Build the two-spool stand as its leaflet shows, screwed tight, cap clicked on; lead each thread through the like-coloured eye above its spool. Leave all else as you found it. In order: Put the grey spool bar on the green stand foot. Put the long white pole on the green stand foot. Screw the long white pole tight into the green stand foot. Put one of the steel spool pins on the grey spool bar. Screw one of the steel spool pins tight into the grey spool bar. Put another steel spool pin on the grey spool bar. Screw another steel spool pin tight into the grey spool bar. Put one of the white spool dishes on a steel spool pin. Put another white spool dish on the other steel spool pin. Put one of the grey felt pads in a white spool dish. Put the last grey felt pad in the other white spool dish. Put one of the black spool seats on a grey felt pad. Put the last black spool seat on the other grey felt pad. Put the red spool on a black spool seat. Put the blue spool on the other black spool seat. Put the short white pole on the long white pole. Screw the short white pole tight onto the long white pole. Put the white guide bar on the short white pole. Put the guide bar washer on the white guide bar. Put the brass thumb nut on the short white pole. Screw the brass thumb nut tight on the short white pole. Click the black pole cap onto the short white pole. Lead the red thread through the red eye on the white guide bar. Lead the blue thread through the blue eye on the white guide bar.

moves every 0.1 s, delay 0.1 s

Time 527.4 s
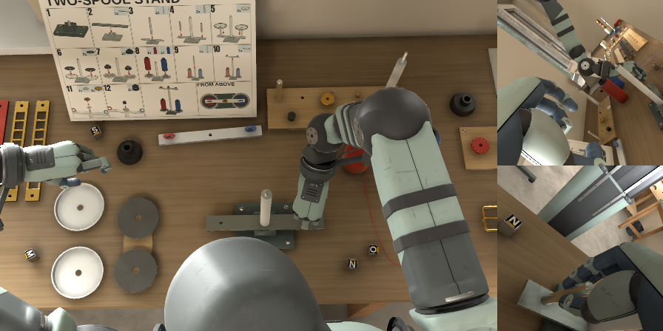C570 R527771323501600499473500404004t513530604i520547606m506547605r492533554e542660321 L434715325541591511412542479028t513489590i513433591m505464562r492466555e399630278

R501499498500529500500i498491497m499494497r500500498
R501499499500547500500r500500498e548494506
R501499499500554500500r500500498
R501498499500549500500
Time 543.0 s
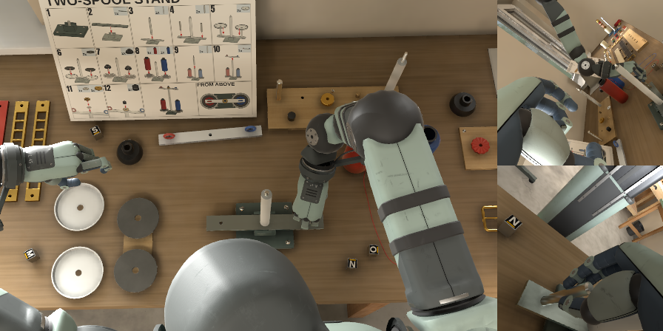C570 R527771323501600499473500404005t512529604i520547605m505546605r491534555e540661320 L434715325541591511412542479028t513489590i513433591m505464562r492466555e399630278

R501499499500516501500i499495498m499494497
R501499498500537501500r500500498
R501499498500551500500t502513496r500500498
R501499499500554500500t502514495r500500498e548493504
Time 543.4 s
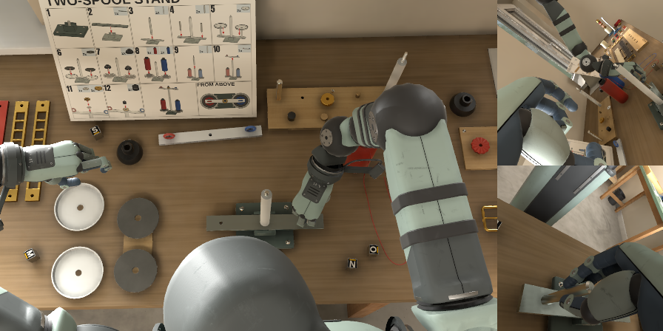C570 R527771323501600499441500419004t512530604i520546605m505546605r491534551e547660321 L434715325541591511412542479028t513489590i513433591m505464562r492466555e399630278

R501498499500555500500i499495498r500500498
R501498499501555500500m500493497r500501498
R500499499501555500500i498494498r500501498
R500498499500554500500r500501498
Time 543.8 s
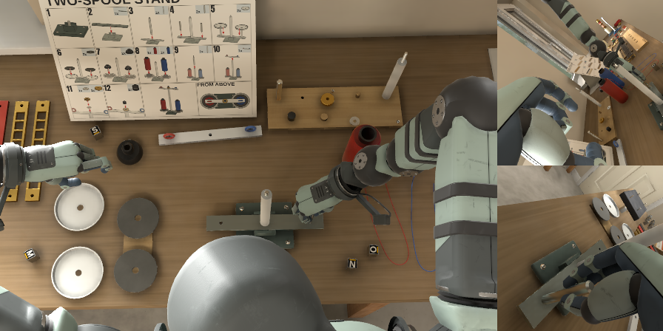C570 R528771323501600499400501495003t512531604i520547605m505546605r491535549e568656322 L434715325541591511412542479028t513489590i513433591m505464562r492466555e399630278

R500498499500555501500
R500499499501555500500
R500498499501549500500
R500499499500542500500
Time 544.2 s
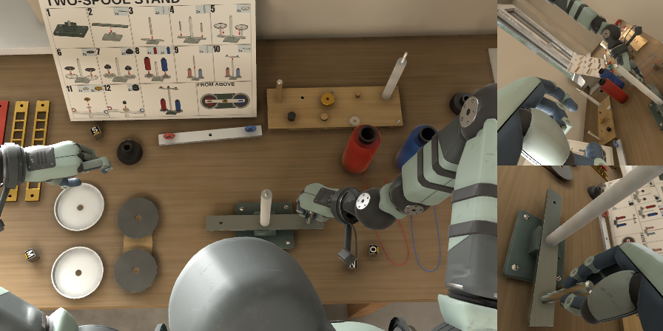C570 R528771322501600499420502560003t512531604i520547605m505546605r491535547e574659321 L434715325541591511412542479028t513489590i513433591m505464562r492466555e399630278

R500499499500538500500e489505503
R500499499500533500500
R500499499501527500500
R501499499501524500500e480515503
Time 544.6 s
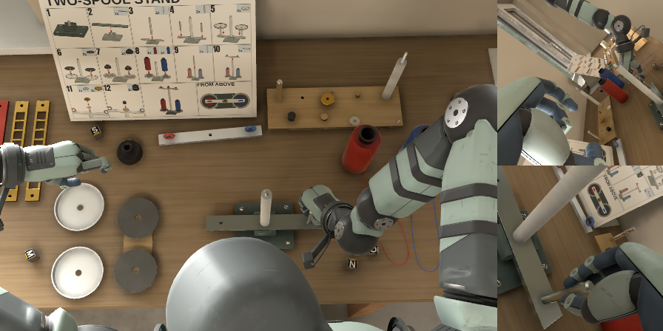C570 R528771322501600499464502593003t512531604i520547605m505546605r491535547e569663322 L434715325541591511412542479028t513489590i513433591m505464562r492466555e399630278

R501499499500523500500e469515504
R500499500500522500500t502510497i499494498m500495498r500501500
R500499500501515499500t500503499i500498499m500498499
Rt500499500i500501500m500501500r500499500
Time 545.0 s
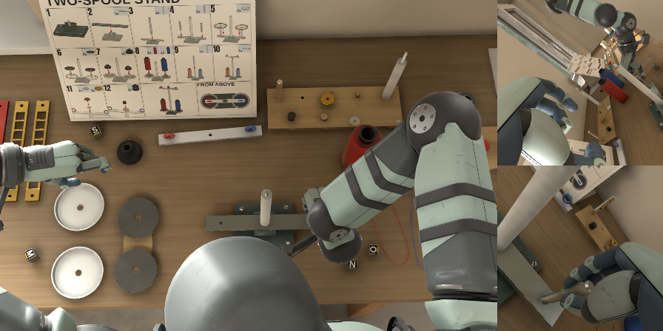C570 R527771322500600499491501600004t512530604i520547605m505546605r491536547e560668323 L434715325541591511412542479028t513489590i513433591m505464562r492466555e399630278

Rr500499500
R501499499500498500500i500502500m500501500
R501499499499490500500t500500499m500502500
R501500499500482500500t500498500i500503500m500504500
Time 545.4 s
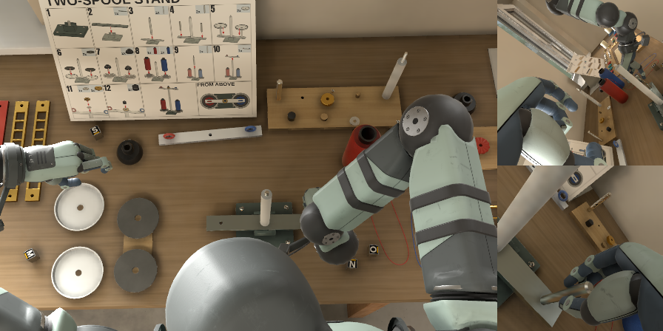C570 R527771322501600499491501600007t512528604i520549605m505547605r491535547e558670323 L434715325541591511412542479028t513489590i513433591m505464562r492466555e399630278

R501499499500479500500t500493500i500507500m500509500r500500502e523479498
R501499499500478500500t501492500r500499505e524484497
R500499499500476500500t501496500m500505500e521487497
R501499500500471501500r500499505
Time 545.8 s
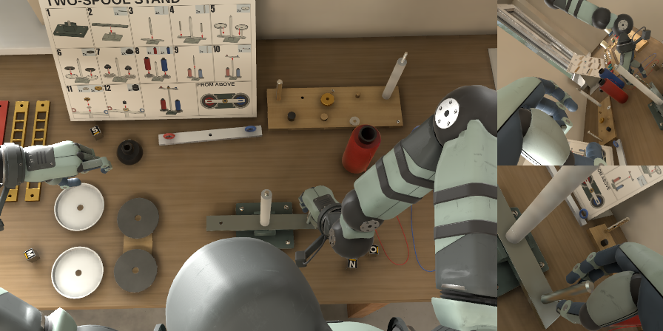C570 R528771322501600499462502592021t512522604i520555605m505555605r491534550e567663323 L434715325541591511412542479028t513489590i513433591m505464562r492466555e399630278

R500498500500466501500r500500504
R500498500500461501500
R500499499500455501500e507493498
R501500500500448501500
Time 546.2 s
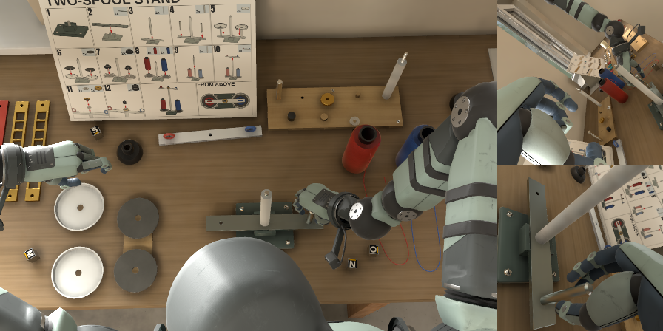C570 R527771322501600499421502562021t513522604i520556605m505556605r491534555e571659322 L434715325541591511412542479028t513489590i513433591m505464562r492466555e399630278

R501500499500445501500
R501500499500445500500
R501499498500446500500
R501499498500446500500
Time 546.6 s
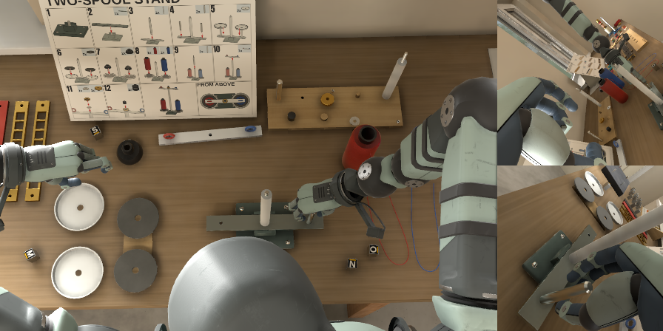C570 R527771323501600500401501487021t513522604i520556605m505556605r491534555e567656322 L434715325541591511412542479028t513489590i513433591m505464562r492466555e399630278

R501500498499446500500
R501500498499445500500t500501500i500498500m501498500
R501500497499446500500t500504500i500495500m501495500
R501500498500451499500
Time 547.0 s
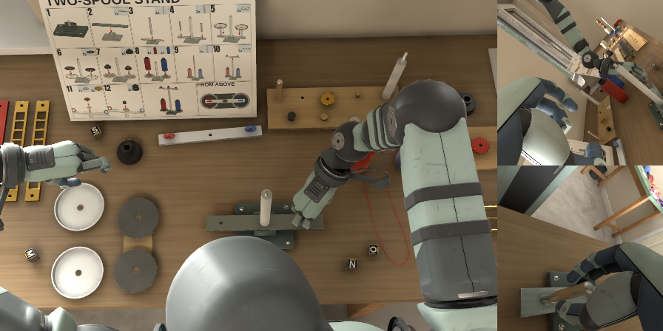C570 R528771323500600499440500420020t513523604i520555605m505555605r491534555e552659322 L434715325541591511412542479028t513489590i513433591m505464562r492466555e399630278

R501500498500471499500t500504500i500495500m500495500
Rt500503500i500495500m500495500
R502499499500499500500t500503500i500495500m500495500
Rt500503500i500494500m500495500
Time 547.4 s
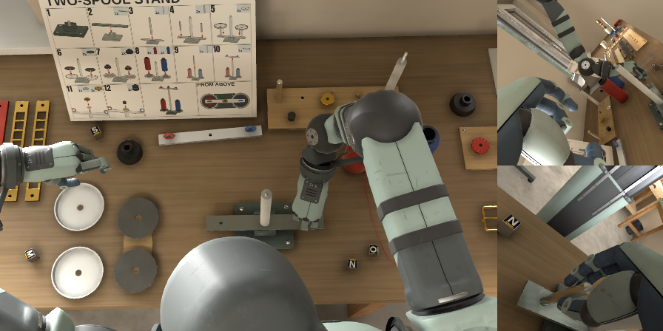C570 R527771323501600499472499404010t513527604i520549606m506549605r491534555e540661320 L434715325541591511412542479028t513489590i513433591m505464562r492466555e399630278

R501500499t500504500i500494500
Rt500501500i499496500m500498499
Rt500506498i499498498m499496497
Rt501511496i498497497m499494496r500500497
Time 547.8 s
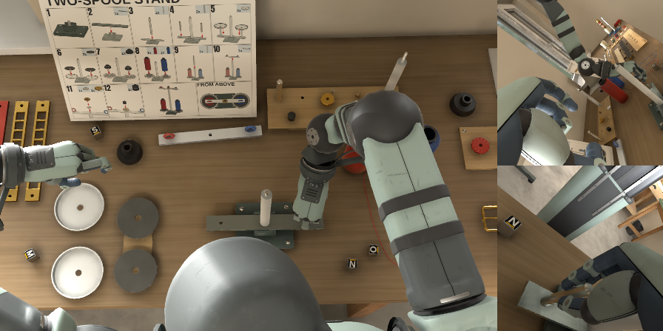C570 R527771323501600499472499404006t513528605i520545606m506547606r491534555e540661320 L434715325541591511412542479028t513489590i513433591m505464562r492466555e399630278

R501500499500505501500t501510497i499497498m499495498
R501499499500524501500t501510497i499496498m500495498
R500499499500544500500m500494498r500500498
R501499499500553500500r500500498
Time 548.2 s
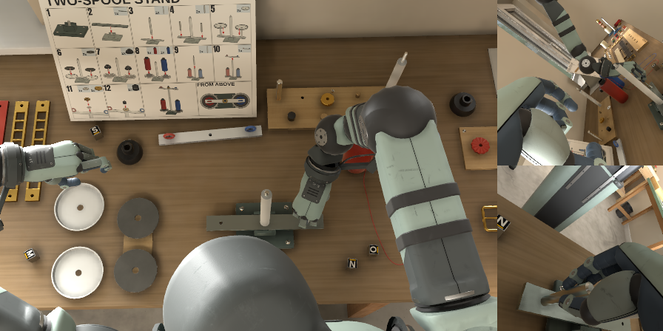C570 R527771323501600499451500413004t513529604i520545605m505546605r491534552e544660321 L434715325541591511412542479028t513489590i513433591m505464562r492466555e399630278

R501499499501554500500t500509497r500500498
R501499500501554500500
R501499500500554500500t501511497i498494499m499493497r500501498e539497498
R501499500500554500500t501512496i498494498m499492496
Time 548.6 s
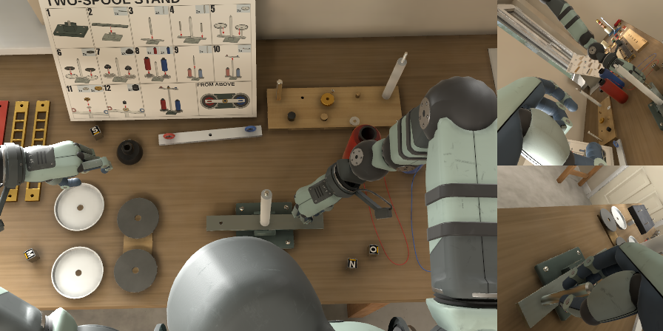C570 R527771322501600499403501474004t513529604i520545605m505547606r491534550e561657322 L434715325541591511412542479028t513489590i513433591m505464562r492466555e399630278

R501499500500554500500t501513496i498493498r500501498
R501499500501554500500t501513495r500501498
R502499500501553500500
R502499500501546500500
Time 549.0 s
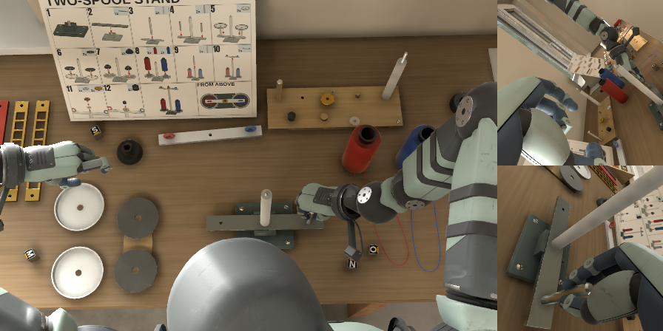C570 R527771322501600499414501551003t513530604i520545606m505546605r491536548e572658321 L434715325541591511412542479028t513489590i513433591m505464562r492466555e399630278

R502499500500539500500
R501500499500536500500e487505503
R501500499500531500500t500508498i499495498m500494498
R502499499500526500500e484512504
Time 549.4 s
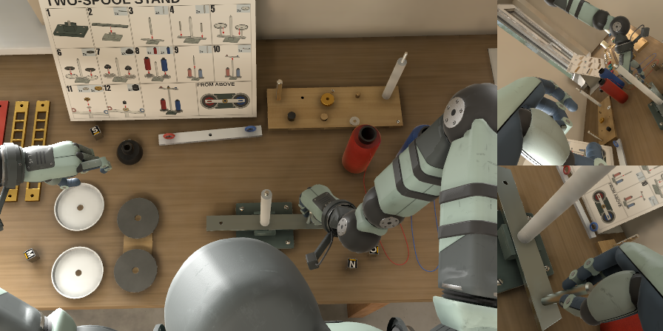C570 R527771322500600499460501591003t512530604i520545606m505546605r491536547e569662322 L434715325541591511412542479028t513489590i513433591m505464562r492466555e399630278

R502500499500524500500t500510497m500494497e474514503
R502500499500524499500t501512496i498494497m500493496e465518503
R501499499500519499500t500506498i499497499m500496498
R501499499501510499500t500499500i500500501m500500501
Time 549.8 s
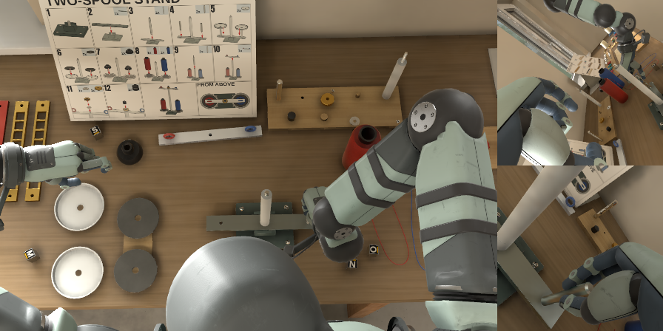C570 R527771323500600499488501599004t512530604i520545605m505547606r491536547e560666323 L434715325541591511412542479028t513489590i513433591m505464562r492466555e399630278

R502499499501504500500i500501500
R502500499500501500500t501499500i500501500m500501500
Ri500502499
Rt500499500m500502499
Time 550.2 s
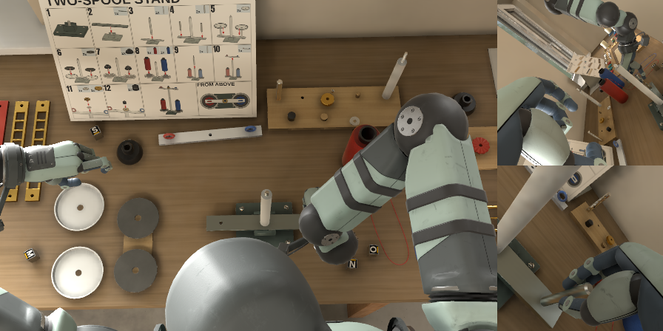C570 R527771323500600499493501600007t512527604i520547606m505548606r491536547e556669323 L434715325541591511412542479028t513489590i513433591m505464562r492466555e399630278

Rt500495500i500506500m499506500
R501500499500499500500t500493500i500511499m500509499r500499504
R501500498500494500500i500509500m500507499r500498505
R502500498500486500500t500498500i500505500m500503499r500498506
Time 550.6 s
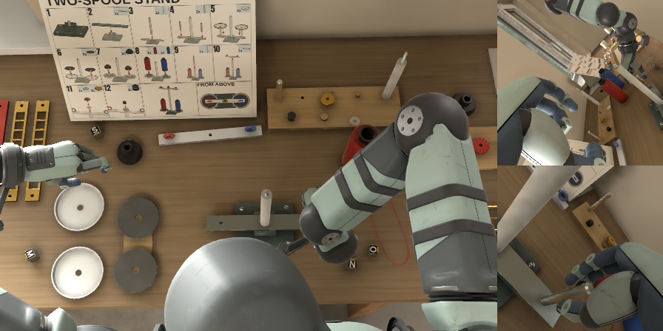C570 R527771323501600499492501600019t512523604i520554605m505555606r491535549e556669323 L434715325541591511412542479028t513489590i513433591m505464562r492466555e399630278

R502500499500480500500t500501500r500499504e523480499
R501499499500478500500i500499500r500500503e526483498
R500498499500478500500r500500502e525488497
R500498499500474501500
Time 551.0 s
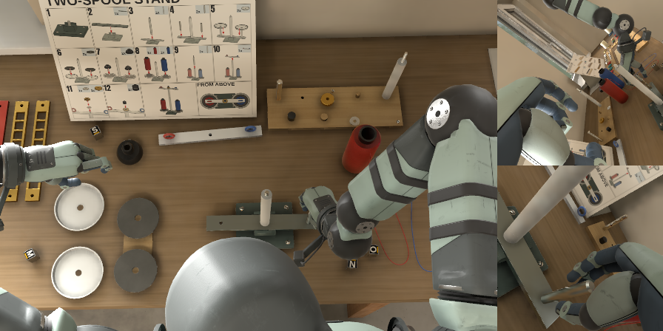C570 R528772322502600499465502594021t512522604i520556605m505556605r491534554e565663323 L434715325541591511412542479028t513489590i513433591m505464562r492466555e399630278

R500499500500469501500
R500498501500465501500
R500499500500460501500
R501499500500453501500
